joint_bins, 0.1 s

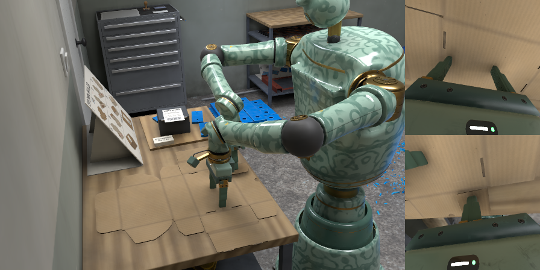R joints 101 21 -106 111 106 -76 112, 405 -13 20, 0 18 -98, 1 -98 -18, 0. L joints 102 28 -108 99 110 -85 96, 501 113 15, 8 0 -100, 0 -100 0, 90. Torso joints 286. Base. Camera 758 1082 736, -20 -87 -46, -97 25 -6

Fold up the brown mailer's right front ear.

128 131 129 129 129 129 126 0 128 128 128 128 128 128 128 209 128 128 128 128
